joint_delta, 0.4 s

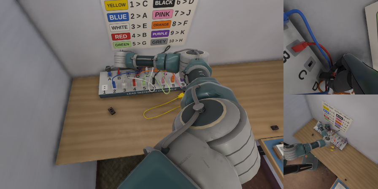R joints 45 55 -63 84 21 -85 63, 536 -442 84, -29 -37 -88, 79 -62 0, 3, tips 14 36 125, 15 63 126, 7 43 74, -10 40 66, -21 39 60. Torso joints 789. Base. Head -45 57. Camera 102 -53 697, 38 -38 -84, -71 -71 0

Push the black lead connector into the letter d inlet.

R487491496484494516508497t506539478i509457476m500500495r500500495l501500497 B500500500
